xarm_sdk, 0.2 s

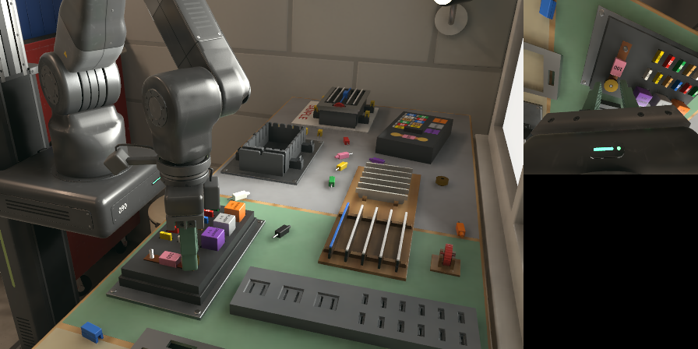R 411 -251 62, 0 1 -100, -42 91 1, 33. Base. Camera 697 -773 466, -29 85 -43, 95 33 0
arm.set_servo_cartesian([410.9, -251.4, 61.5, 179.6, -0.1, -155.0])
arm.set_gripper_position(253)
base.move(0.0, 0.0, 0.0)

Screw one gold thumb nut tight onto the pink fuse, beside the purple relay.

arm.set_servo_cartesian([410.5, -251.5, 61.9, 179.7, 0.2, -125.3])
base.move(-0.1, 0.0, 0.0)
